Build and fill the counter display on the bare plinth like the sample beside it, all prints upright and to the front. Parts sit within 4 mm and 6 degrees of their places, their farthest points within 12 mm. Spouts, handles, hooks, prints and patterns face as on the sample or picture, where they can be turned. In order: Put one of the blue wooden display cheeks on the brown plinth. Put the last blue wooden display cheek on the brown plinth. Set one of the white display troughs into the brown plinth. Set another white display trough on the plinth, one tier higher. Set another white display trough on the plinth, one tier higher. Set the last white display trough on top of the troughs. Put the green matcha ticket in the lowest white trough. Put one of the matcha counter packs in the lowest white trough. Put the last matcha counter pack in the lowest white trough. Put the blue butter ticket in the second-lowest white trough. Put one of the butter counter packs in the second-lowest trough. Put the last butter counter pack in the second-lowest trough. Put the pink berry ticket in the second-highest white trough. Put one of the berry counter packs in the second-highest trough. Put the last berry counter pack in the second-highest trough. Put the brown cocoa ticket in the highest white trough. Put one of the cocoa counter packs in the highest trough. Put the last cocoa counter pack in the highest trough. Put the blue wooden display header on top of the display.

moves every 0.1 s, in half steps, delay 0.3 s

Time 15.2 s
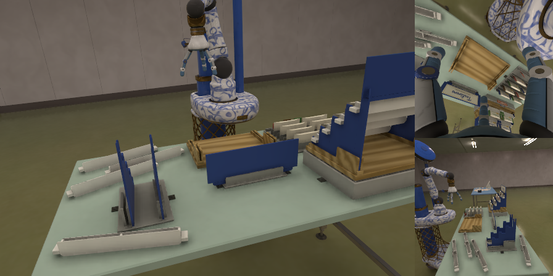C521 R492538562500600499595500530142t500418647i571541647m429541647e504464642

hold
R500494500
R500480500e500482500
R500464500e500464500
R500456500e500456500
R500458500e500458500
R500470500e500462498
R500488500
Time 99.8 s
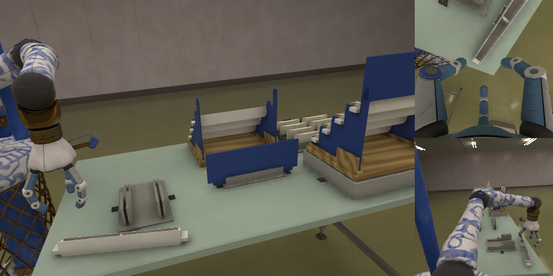C521 R421584388498600501513501401072t500456646i538522646m462522646e380511455

R559546502498504498500
R535540501
R515532499498502498500
R504518499
hold
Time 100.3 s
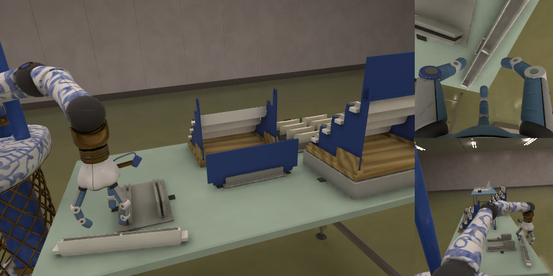C521 R440597389498600500508500400072t500456646i538522646m462522646e382524445

R500498500500500498500
hold
hold
hold
R502514500
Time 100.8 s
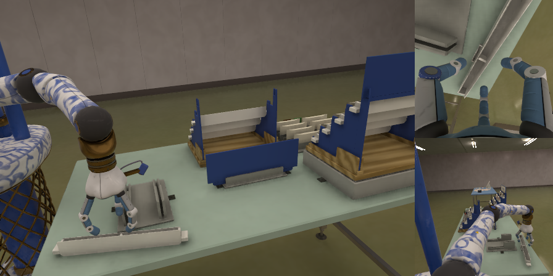C521 R441600389500600499507499400072t500456646i538522646m462522646e382525444

R504530499500500498500e503522497
R502542498e502528500
R500546500
R499538506
R498528510
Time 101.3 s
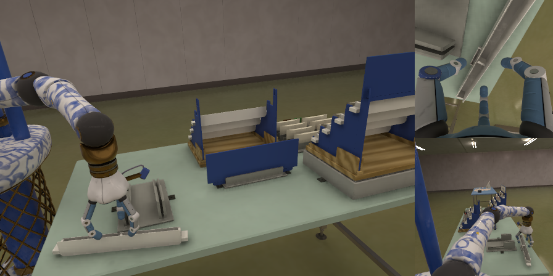C521 R442606389500600500507500400072t500456646i538522646m462522646e383529444

R500512508
hold
hold
R498500500
hold
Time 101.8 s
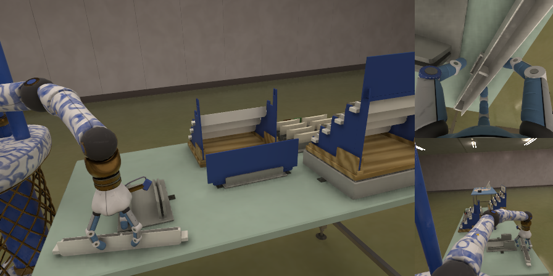C521 R442613391500600500507500400072t500456646i538522646m462522646e383531445

Rt500509500i491495500m508495500
Rt500507504m508495501
Rt500508503m508495501
Rt500510501i493496500m507496500
Rt500515499
Rt500515498i497498500
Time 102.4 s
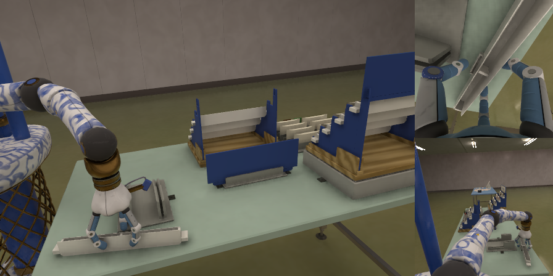C521 R441613391501600500507500400058t500462649i531518646m468519647e383531445

Rt500514498
Rt500515497i499499500m502499500
Rt500514497i498498500m502497500
Rt500515496i498495499m503494499
Rt500516495i497491499m504489498
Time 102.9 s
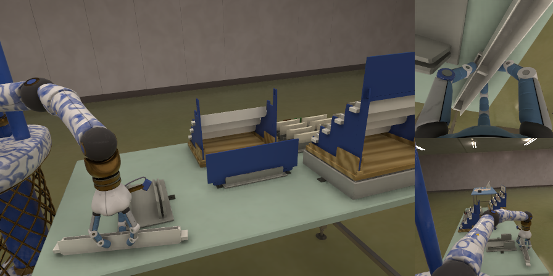C521 R442613391501600500507500400042t500478649i527517647m473517647e383531445

Rt500515495i497487498m504486497
Ri496485497m506484496
R500498500
R500488500
R500472500
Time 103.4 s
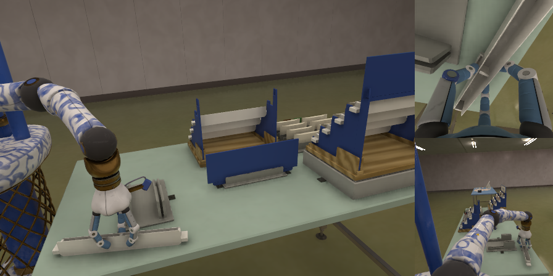C521 R441612391501600500507500400040t500480650i527518647m473518647e383531445

R500450500
R500434500
R502424500e495464503
R500420500e495468503
R500420500
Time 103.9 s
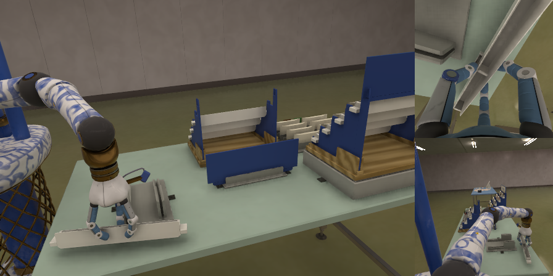C521 R442602390501600499507499400040t500479651i527516647m474516647e383525446

R500420500
R500418500
R498418500
R498420500
R500422500
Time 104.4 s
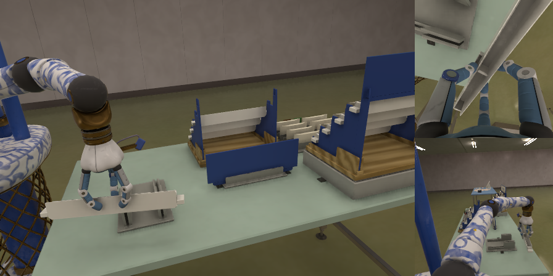C521 R442580390501600499507499400040t500479651i527516647m474516647e381515445

R500424500e492478480
R500430500e492482478
R500446500e492486478
R500462498
R500480500
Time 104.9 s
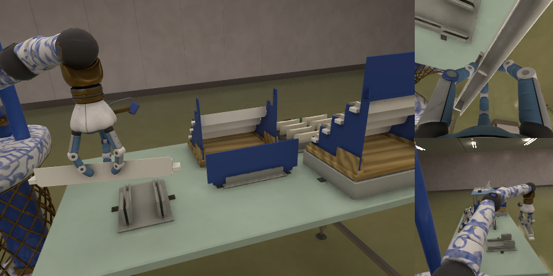C521 R442559391500600499507499400040t500479651i527516647m474516647e378507441

hold
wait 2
B498500500
B492500500
B484499500
B475499500
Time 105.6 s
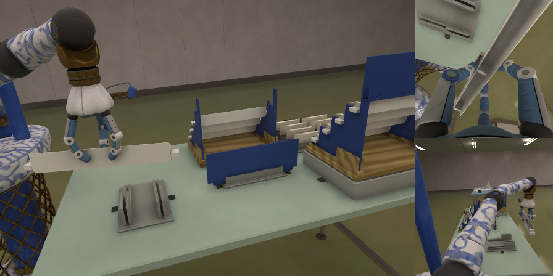C521 R442554390500600499507499400040t500479651i527516647m474516647e377506439

B467498500
B460498500
B453498500
B447498500
B442498500
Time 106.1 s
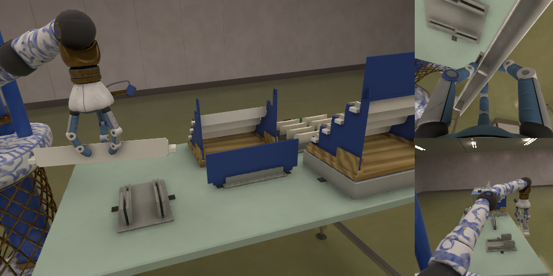C521 R438555402500600500507500400040t500479651i527516647m474516647e372506453

B437497500
B434497500
B432497501
B432497501
B431497500
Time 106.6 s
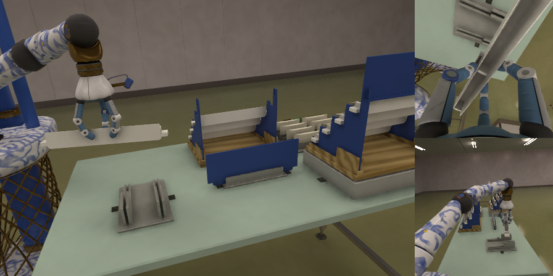C521 R428555432500600500507500400040t500479651i527516647m474516647e362506484

B432497500
B433497500
B437497500
B441497500
B446498500
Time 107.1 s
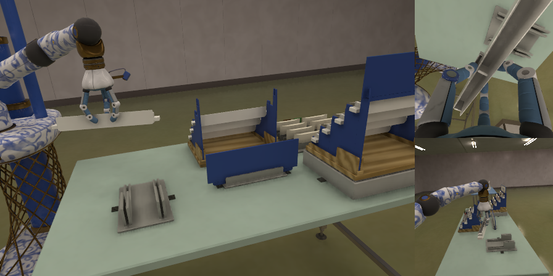C521 R417554469500600499507499400040t500479651i527516647m474516647e351506520

B452498500
B459498500
B466498500
B474499500
B482499500
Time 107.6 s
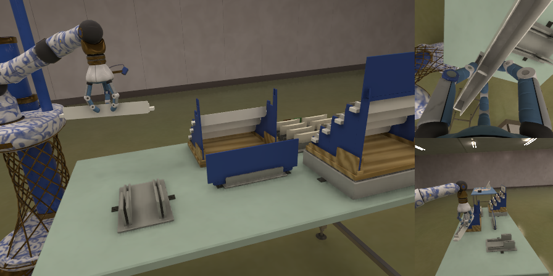C521 R408554498500600499507499400040t500479651i527516647m474516647e342506548

B491500500
hold
B500502501
B500504500
B500506500
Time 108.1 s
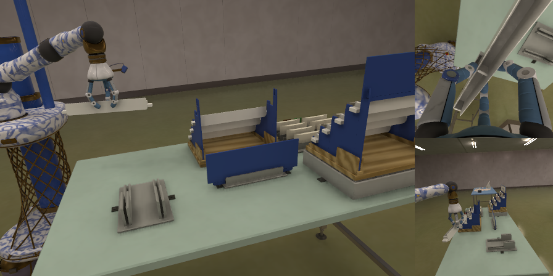C521 R404554508501600499507499400040t500479651i527516647m474516647e340506556

B500508500
B500509500
B500511500
B500514500
B499516500
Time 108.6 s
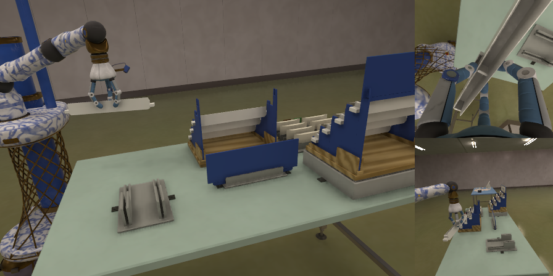C521 R407554508500600499507499400040t500479651i527516647m474516647e343506556

B499518500
B500519501
B500521501
B500523500
B500525500
